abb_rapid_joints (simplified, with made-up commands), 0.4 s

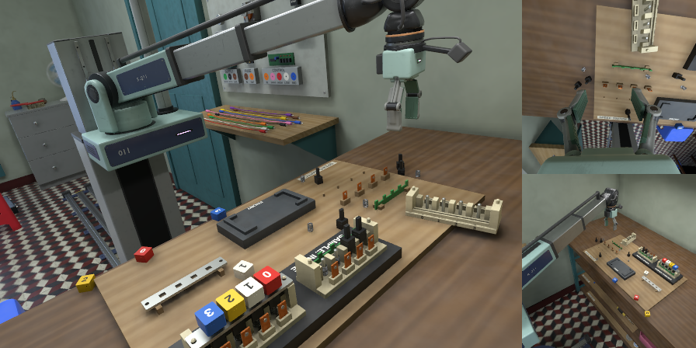R joints -19 98 197 197 0 -98 11, 845 283 153, 0 0 -100, 14 -99 0, 72. Torso joints 569. Base. Camera 1196 -319 352, -76 53 -38, 62 77 -15
MoveAbsJ [-19.5,98.2,196.6,196.7,0.3,-98.4,11.4], v10, fine, tool0;
g_MoveTo 72.0;
Set_torso [568.8];
Set_base [0.0,0.0,0.0];

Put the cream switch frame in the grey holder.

MoveAbsJ [-14.6,95.4,232.8,232.8,0.0,-95.5,3.6], v400, fine, tool0;
Set_base [-0.1,0.0,0.0];
